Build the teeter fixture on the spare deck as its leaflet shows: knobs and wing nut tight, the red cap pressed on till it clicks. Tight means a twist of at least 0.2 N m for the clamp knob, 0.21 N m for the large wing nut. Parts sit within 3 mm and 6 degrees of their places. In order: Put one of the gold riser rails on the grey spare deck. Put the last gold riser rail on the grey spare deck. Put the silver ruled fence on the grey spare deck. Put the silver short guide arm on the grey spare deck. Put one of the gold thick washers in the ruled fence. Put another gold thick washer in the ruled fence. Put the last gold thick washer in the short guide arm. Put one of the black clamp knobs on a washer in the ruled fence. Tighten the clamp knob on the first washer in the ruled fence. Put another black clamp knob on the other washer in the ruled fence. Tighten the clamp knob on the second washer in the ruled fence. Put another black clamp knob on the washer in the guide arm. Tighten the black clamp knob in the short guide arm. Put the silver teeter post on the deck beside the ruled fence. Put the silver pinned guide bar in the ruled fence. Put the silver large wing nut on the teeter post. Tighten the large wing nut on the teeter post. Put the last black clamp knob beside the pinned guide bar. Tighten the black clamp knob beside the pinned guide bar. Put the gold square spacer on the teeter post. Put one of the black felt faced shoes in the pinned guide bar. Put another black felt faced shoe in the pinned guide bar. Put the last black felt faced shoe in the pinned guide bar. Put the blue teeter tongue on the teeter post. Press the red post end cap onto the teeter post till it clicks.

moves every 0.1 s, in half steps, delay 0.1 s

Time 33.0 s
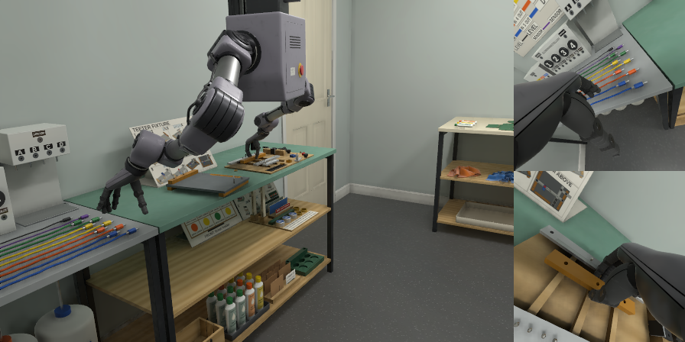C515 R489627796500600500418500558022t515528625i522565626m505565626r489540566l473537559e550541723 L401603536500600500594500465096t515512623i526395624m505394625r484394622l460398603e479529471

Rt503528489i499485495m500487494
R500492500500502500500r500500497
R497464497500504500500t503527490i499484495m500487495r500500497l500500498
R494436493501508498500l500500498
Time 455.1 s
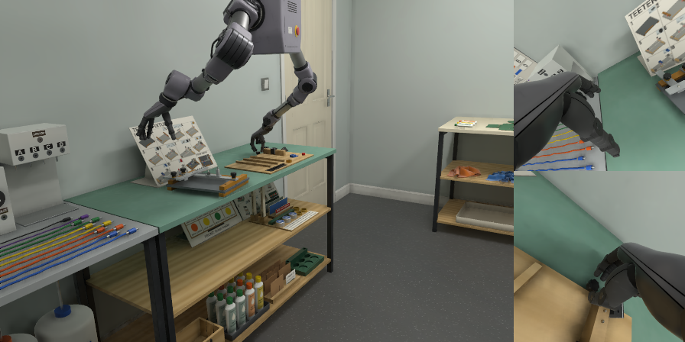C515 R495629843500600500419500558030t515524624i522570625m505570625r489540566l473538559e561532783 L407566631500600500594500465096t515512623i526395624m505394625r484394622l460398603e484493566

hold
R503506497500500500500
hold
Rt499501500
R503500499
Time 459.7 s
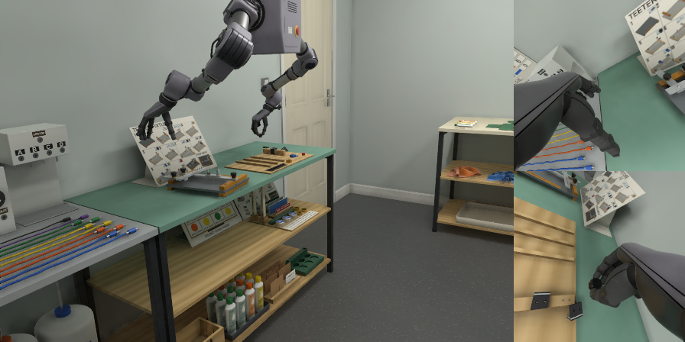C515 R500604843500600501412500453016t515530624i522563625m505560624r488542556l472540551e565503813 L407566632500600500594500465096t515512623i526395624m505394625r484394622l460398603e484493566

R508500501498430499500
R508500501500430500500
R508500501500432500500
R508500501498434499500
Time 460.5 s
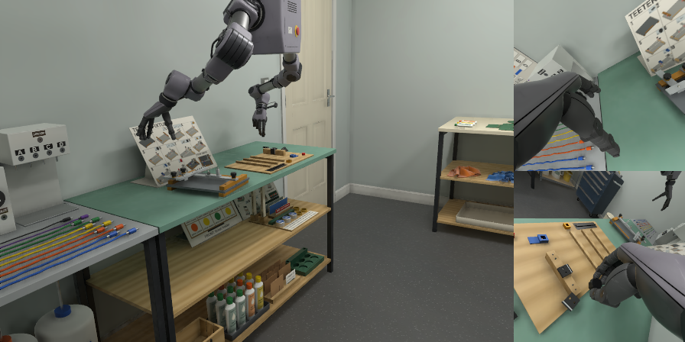C515 R503604844499600500487500401016t515530624i522563625m505560624r488543556l472540551e545517811 L407566631500600500594500465096t515512623i526395624m505394625r484394622l460398603e484493566

R500500500499482497500
Rt502516495i499489497m500494498
Rt502513496i499490497m500496499
hold
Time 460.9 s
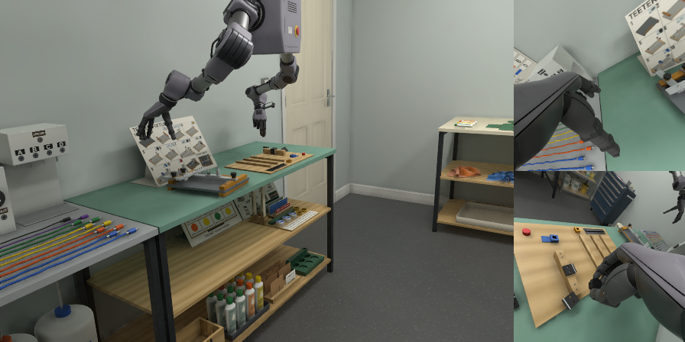C515 R504604844500600499499499400016t515530624i522563626m505560625r488543556l472540551e541520810 L407566631500600500594500465096t515512623i526395624m505394625r484394622l460398603e484493566

B500501501
B500505505
B499513512
B498522522
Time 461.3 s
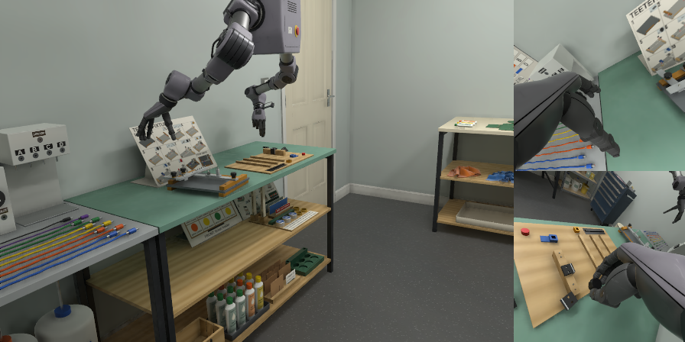C515 R502604843500600499499499400017t515530624i522563626m505561625r488543556l472540551e540520810 L407566629500600500594500466096t515512623i526395624m505394625r484394622l460398603e484493565

B497531531
B496540540
B495547548
B495554555
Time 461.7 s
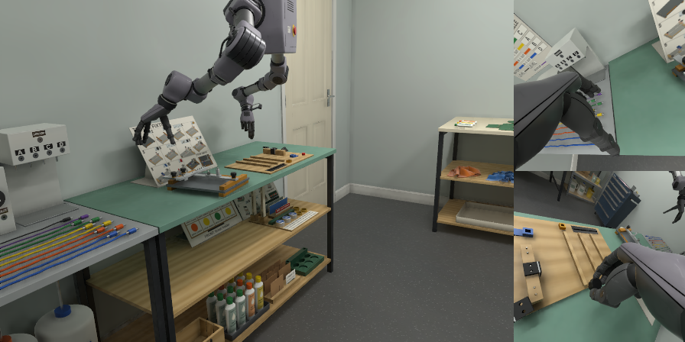C515 R483604826500600499509499400017t515530624i522563626m505561625r488543556l472540551e527520799 L411566605500600500597500475096t515512623i526395624m505394625r484394622l460398603e492493551

B494559559
B493563563
B492566567
B491569571
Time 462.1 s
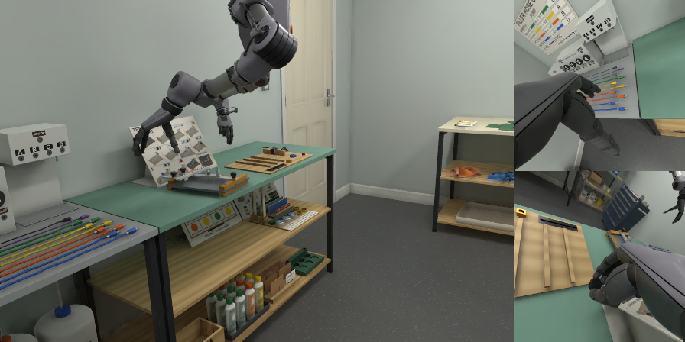C515 R454604793500600499528499404017t515530624i522563626m505561625r488543556l472540551e502520775 L423567561500600500600500493096t515512623i526395624m505394625r484394622l460398603e512493524

B491569570
B491569570
B492567567
B492565566
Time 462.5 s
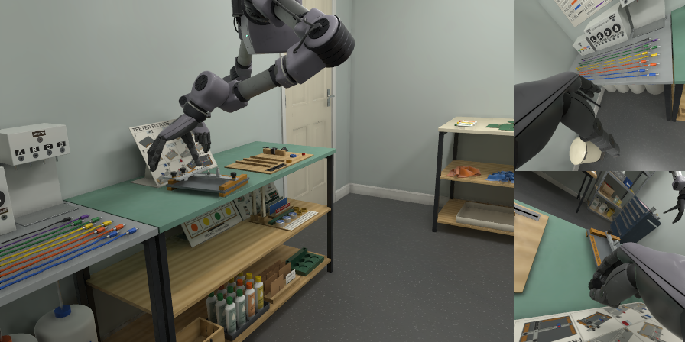C515 R429604747500600500547499412017t515530624i522563626m505561625r488543556l472540551e480520741 L447566515500600500599500515096t515512623i526395624m505394625r484394622l460398603e542493498

R503502499499500502500 B493559561
B493555556
B495548548
B496541541
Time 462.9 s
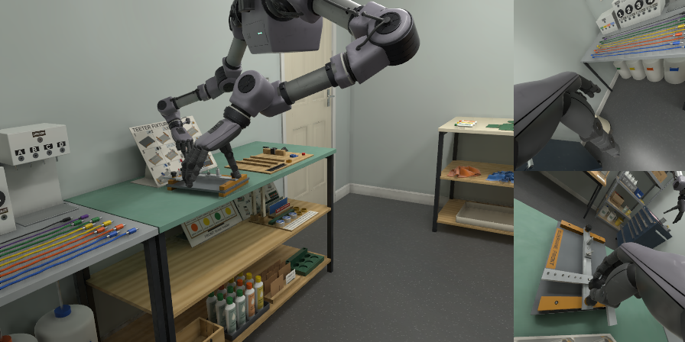C515 R416604706500600499562499422017t515530624i522563626m505561625r488543556l472540551e467520707 L475566480500600500595500532096t515512623i526395624m505394625r484394622l460398603e573493480

B497534535
R499498502 B498524525
B499515516
B500507507
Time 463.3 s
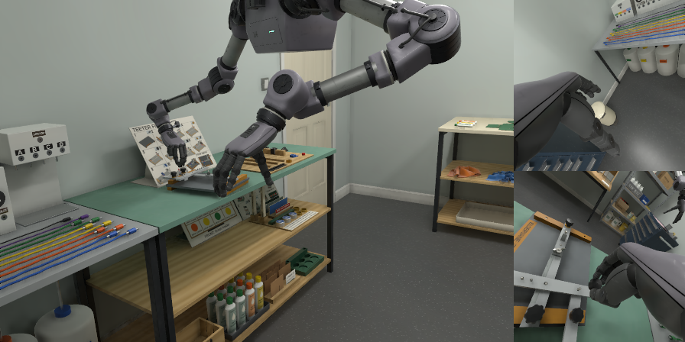C515 R412604683500600499569500428017t515530624i522563626m505561625r488543556l472540551e462520687 L492566464500600500591500541096t515512623i526395624m505394625r484394622l460398603e592493473

hold
hold
hold
hold
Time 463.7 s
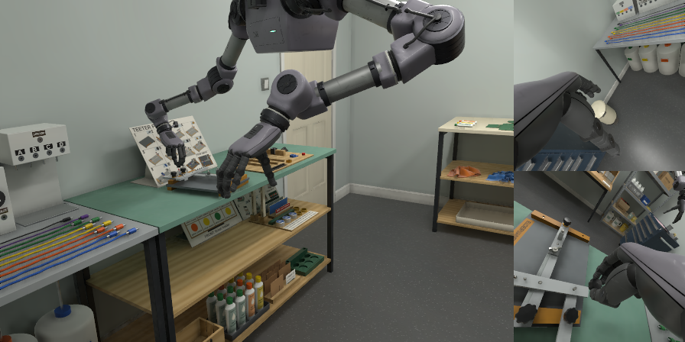C515 R411604682500600499570500428017t515530624i522563626m505561625r488543556l472540551e461520685 L493566464500600500591500541096t515512623i526395624m505394625r484394622l460398603e594493472

R508514512498500499500
R514528523
R515532522499500497500
R509528515499498497500t502515496i499489497m500494498
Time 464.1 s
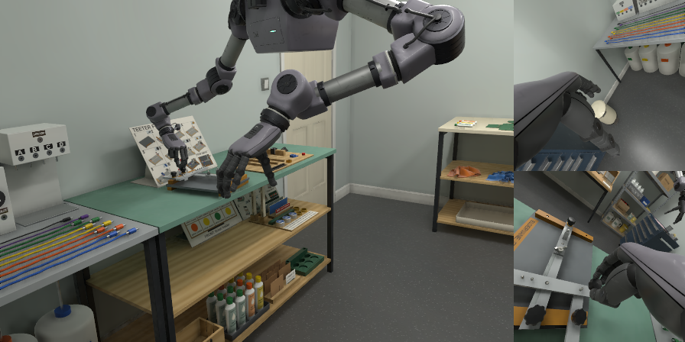C515 R413608685500600498570498428017t515530624i522563626m505561625r488543556l472540551e460520683 L493566464500600500591500541096t515512623i526395624m505394625r484394622l460398603e594493472

R504522506t502514496m500495498
R501516503500500500500t502516495i499488496m500494497
R500510500t502514496i499489496m500495498
Rt502513496i499490496m500496498
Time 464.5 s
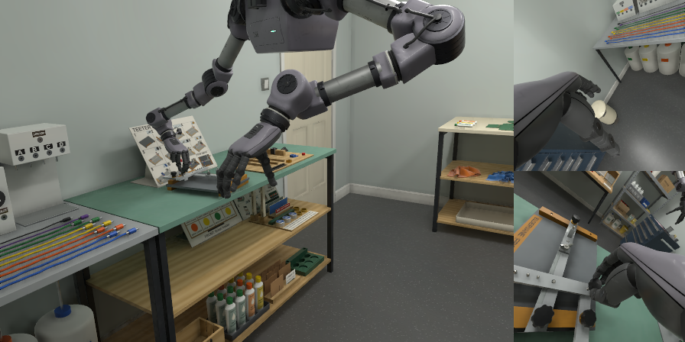C515 R414612686501600497570497429016t515530624i522563626m505560625r488543556l472540551e456522678 L493566464500600500591500541096t515512623i526395624m505394625r484394622l460398603e594493472

R500500500
Rt502514496i499491497
hold
R502500501502500501500
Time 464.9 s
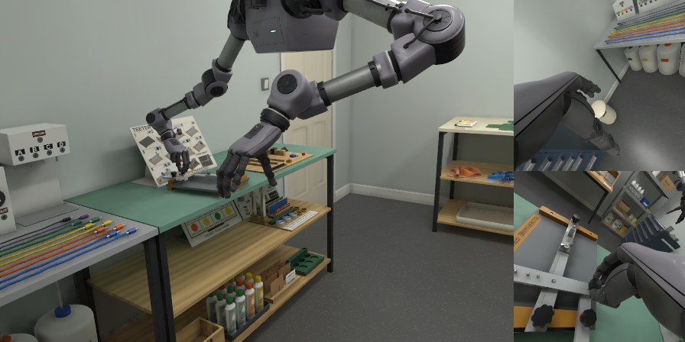C515 R414612686501600497570497429017t515529624i522563625m505560625r488543556l472540551e456522678 L493566464500600500591500541096t515512623i526395624m505394625r484394622l460398603e594493472

R503504499
R502508501502500501500
R498510499
R500512500
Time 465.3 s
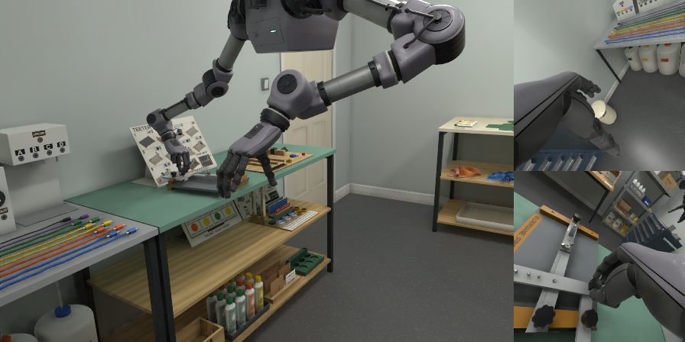C515 R414613687501600499570499429017t515529624i522563625m505560625r488543556l472540551e457522678 L493566464500600500591500541096t515512623i526395624m505394625r484394622l460398603e594493472

R501512498
R500512500
R502500501t503517496i499489497m500495499
hold
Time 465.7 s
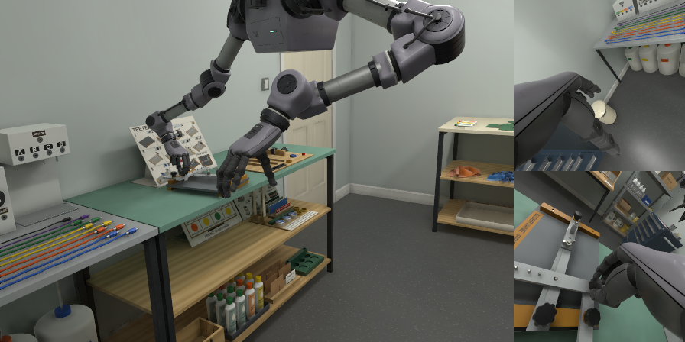C515 R414615687501600499570498429016t515530624i522563625m505560624r488543556l472540551e454523675 L493566464500600500591500541096t515512623i526395624m505394625r484394622l460398603e594493472

R503500499t502516495m500495498
Rt503517495
hold
hold
R504502502502506501500t502511497i499493498m500497499
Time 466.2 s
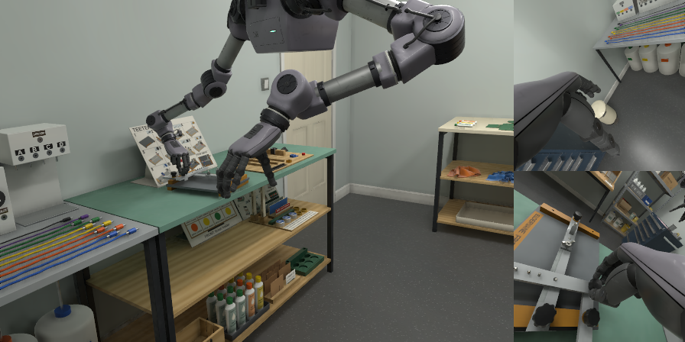C515 R414614687501600499570499429016t515530624i522563626m505560625r488543556l472540551e455523676 L493566464500600500591500541096t515512623i526395624m505394625r484394622l460398603e594493472

R507502505504516502500t500503500i500498500m500499500
R507502505502540501500t500501500i500499500
R505502502500566500500t501501500m500499500
R505502502500590500500
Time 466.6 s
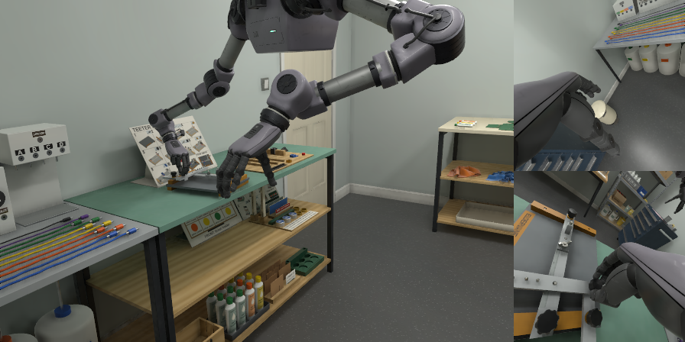C515 R414615687500600500559500419019t513528625i522563626m505561625r488543556l472540551e459522680 L493566463500600500591500541096t515512623i526395624m505394625r484394622l460398603e594493472

R505500502500606500500i500499500
R504500502499610502500m500498499
R503500499497610501500t502504500
R502500501497602501500t501504499m500496498
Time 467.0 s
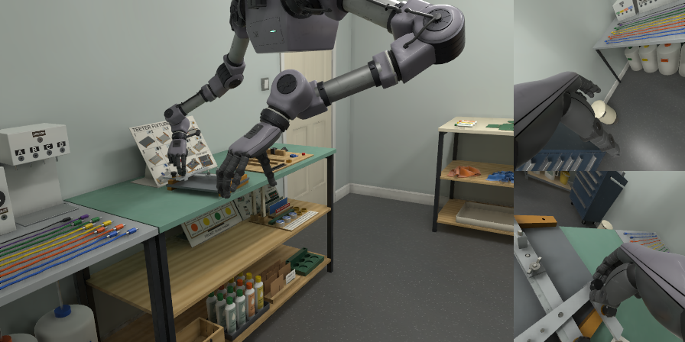C515 R415615687500600501490501400020t514528625i522563626m505563626r488543556l472540551e473514696 L493566464500600500591500541096t515512623i526395624m505394625r484394622l460398603e594493472

R502502501499594502500t501504499m500495498
R502502501499580502500t501504499m500494498
R502500501499562502500m500493498
R502500501500548500500t501504499i500499499
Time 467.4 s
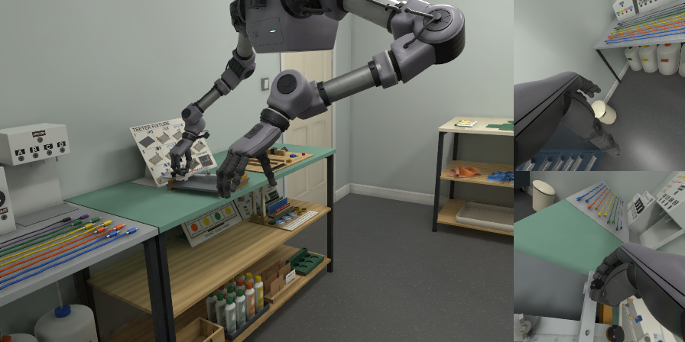C515 R415615686501600500429501430019t515529625i522563626m505563626r488543556l472540551e485507704 L493566463500600500591500541096t515512623i526395624m505394625r484394622l460398603e594493472

R502502501502544501500m500492497
R502502501501542503500m500491497
R502500501501544503500t500504499
R502500501499546502500m500494498r500498505l500498504
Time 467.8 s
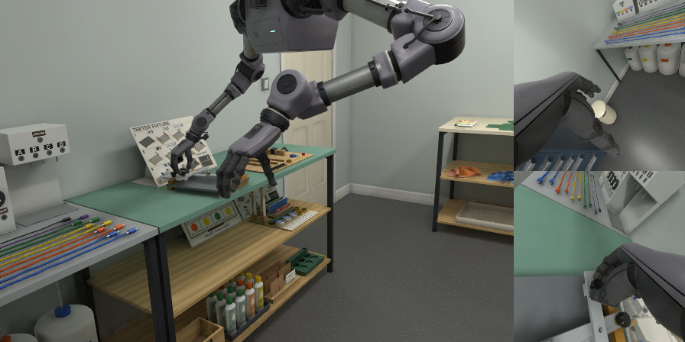C515 R415615686501600500410501457019t515529625i522563625m505563626r488543556l472540551e495511702 L493566463500600500591500541096t515512623i526395624m505394625r484394622l460398603e594493472

R503502499499546502500t500507498i500497499m500496498r500497510l501497508
R503502499500548500500t501510498i500496499m500495498r500498506l500498505
R503502499502548501500r500501500l500501499
R500502500502560501500t501509498i500495499m500492497r500500497l500500498
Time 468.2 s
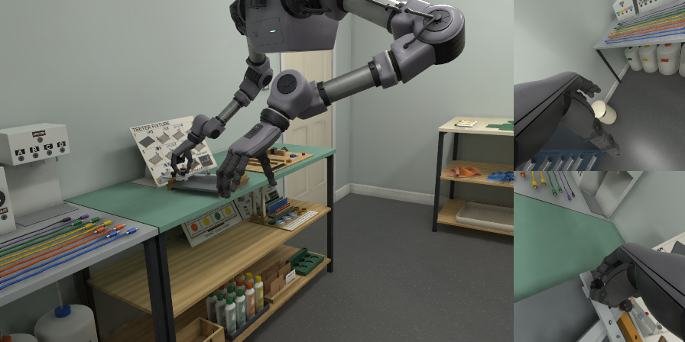C515 R415615686501600499401501490018t515530624i522563625m505564626r489540563l473537557e502517696 L493566464500600500591500541096t515512623i526395624m505394625r484394622l460398603e594493472

R500502500500580500500r500500497l500500498
R500502500499594502500t501507498i500496499m500493497r500501497l500501498
R499502502502606501500t501506498m500494498r500501497l500501498
R499502502503610499500i500497499l500501498
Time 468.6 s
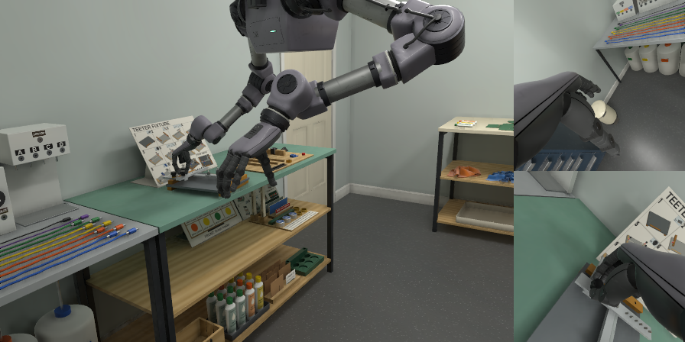C515 R414615686500600499410501544018t515530624i522563625m505564626r489541559l473538554e505524689 L493566464500600500591500541096t515512623i526395624m505394625r484394622l460398603e594493472

R499500502503612499500t500507498r500501499
R499500502501610498500t500509498i500497499m500494498
R499502502501612498500t500511497i500496499m500493497r500501499l500501499
R502502501501612498500
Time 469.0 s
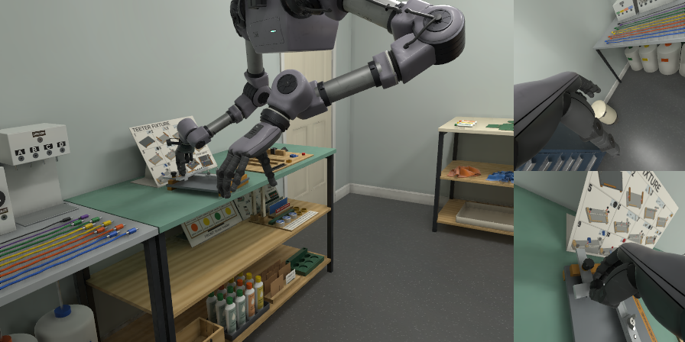C515 R414615687500600499470501596018t515529624i522562625m505563626r488542557l472539552e497534675 L493566463500600500591500541096t515512623i526395624m505394625r484394622l460398603e594493472

R502500501501614498500l500501499
R502500501501606498500t501511497
R502500501502586496500
R502500501502564496500
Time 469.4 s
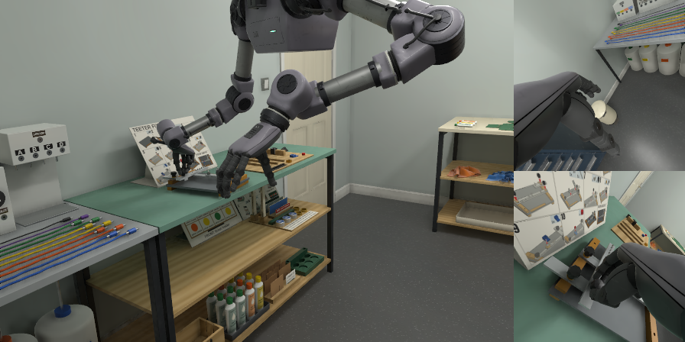C515 R414615687499600499548501588017t515530624i522562625m505563625r488543557l472540551e479537666 L493566464500600500591500541096t515512623i526395624m505394625r484394622l460398603e594493472

R503500499501532498500t501510498i500497499m500494498r500501499l500500499
Rt501509498
hold
hold
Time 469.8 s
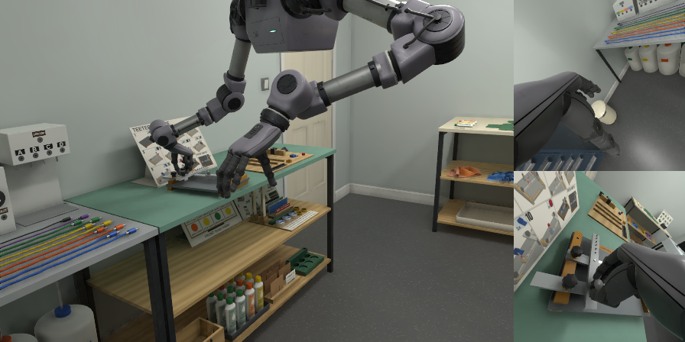C515 R414615687500600500571500570018t515529624i522562625m505563626r488543556l472540551e472536665 L493566464500600500591500541096t515512623i526395624m505394625r484394622l460398603e594493472

R500502500t500506499i500498500m500497499
R500506500t500501500i500499500m500499500
R501506498500496500500t500499500i500501500m500501500
R501504498500490500500
R501502498500464500500t500499500i500502500m500501500
